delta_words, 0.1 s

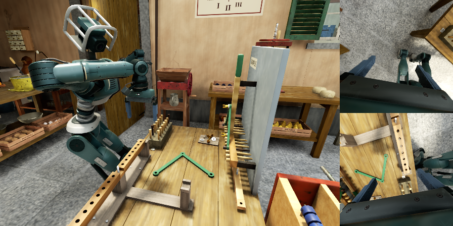R -123 296 708, 0 100 0, -96 0 28, 110. L -231 277 1392, 0 100 0, 17 0 -99, 110. Base. Camera 571, 0 37 93, 100 1 0

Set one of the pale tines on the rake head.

R right 0 L right 0 B501487516
